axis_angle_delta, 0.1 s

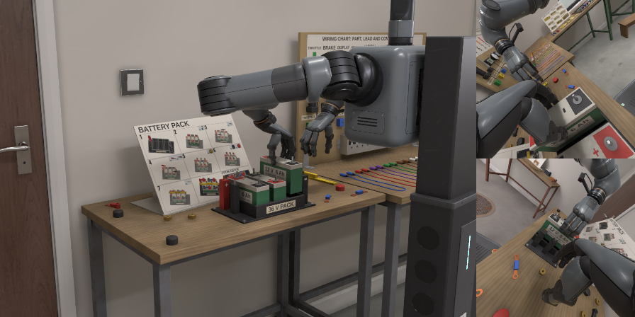R 453 -197 150, 0 0 -100, 12 99 0, 56, tips 17 10 124, 27 83 125, 6 83 125, -16 83 122. L 453 7 150, 1 0 -100, 12 99 0, 45, tips 16 -16 124, 26 -77 125, 6 -77 125, -15 -78 121. Base. Camera -695 1298 538, 71 -67 -22, -69 -72 0

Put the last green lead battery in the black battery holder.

right position: -0.1 0.0 0.1; rotation: 0.00 -1.00 0.00 0.1; gripper: 5.5; thumb: 0.0 -0.1 0.0; index: 0.0 0.0 0.0; middle: 0.0 0.0 0.0; ring: 0.0 0.0 0.0
left position: -0.2 0.2 0.2; rotation: -0.08 -0.99 0.11 0.1; gripper: 3.0; thumb: 0.4 -4.2 -1.4; index: -0.2 2.4 -0.6; middle: 0.0 1.4 -0.4; ring: 0.0 0.6 -0.1
base: 0.0 0.0 0.0
